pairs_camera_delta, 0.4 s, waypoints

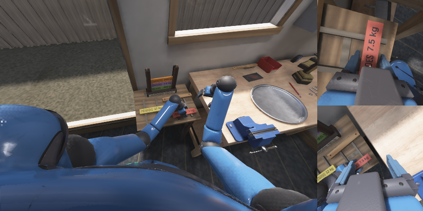R 318 -58 691, 8 16 98, 97 20 -11, 94. L 205 57 856, 45 40 80, 24 80 -54, 60. Camera 763, 0 -56 -83

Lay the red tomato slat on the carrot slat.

R: position x=+0 y=+0 z=+0 rotation rx=-0.2 ry=+0.0 rz=+0.0 | L: position x=+1 y=+2 z=+2 grip=-40
